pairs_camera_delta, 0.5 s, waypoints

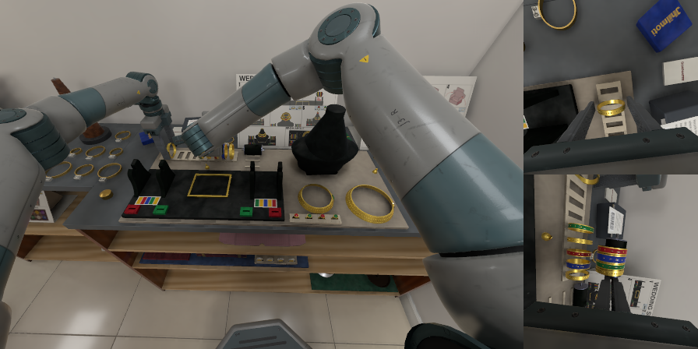R -142 -164 711, 2 -31 95, 2 -95 -31, 4. L -374 -101 792, 0 70 72, 3 -72 69, 75. Base. Head -6 46. Camera 549, 0 -69 -72

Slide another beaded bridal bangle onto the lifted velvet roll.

R: position x=+0 y=+0 z=+0 rotation rx=+0.1 ry=-0.1 rz=+0.1 grip=-4 | L: position x=-3 y=+2 z=+2 rotation rx=-0.1 ry=-0.7 rz=-0.1 grip=-17 | base forward=+0 left=+0 turn_left=+0.0
